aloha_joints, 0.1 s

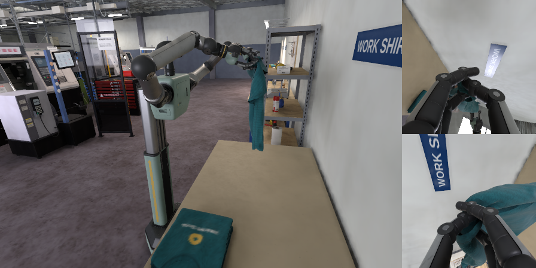R joints 150 58 -106 117 -56 -5 -45, 602 -200 761, 89 30 -34, -30 -16 -94, 0, tips 0 8 141, 23 -14 139, 0 20 152, -23 -10 141. L joints 146 73 -105 108 -49 17 -66, 600 279 750, 77 -54 -34, 31 -15 94, 0, tips 0 -5 139, 23 9 139, 0 -19 150, -23 7 141. Torso joints 873. Base. Camera 686 -1312 822, -29 88 -36, 95 30 -3
[2.543, 1.280, -1.835, 1.878, -0.850, 0.303, -1.160, 0.00, 0.000, -0.005, 0.139, 0.023, 0.009, 0.139, 0.000, -0.019, 0.150, -0.023, 0.007, 0.141, 2.622, 1.016, -1.846, 2.044, -0.980, -0.086, -0.788, 0.00, 0.000, 0.008, 0.141, 0.023, -0.014, 0.139, 0.000, 0.020, 0.152, -0.023, -0.010, 0.141, 0.873, 0.000, 0.000, 0.000]

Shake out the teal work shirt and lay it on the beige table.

[2.503, 1.309, -1.888, 1.924, -0.765, 0.268, -1.052, 0.00, 0.000, -0.021, 0.127, 0.023, 0.009, 0.139, 0.000, 0.011, 0.137, -0.023, 0.010, 0.139, 2.637, 0.947, -1.856, 2.005, -1.009, -0.127, -0.860, 0.00, 0.000, 0.025, 0.126, 0.023, -0.013, 0.139, 0.000, -0.016, 0.137, -0.023, -0.014, 0.139, 0.874, 0.000, 0.000, 0.000]
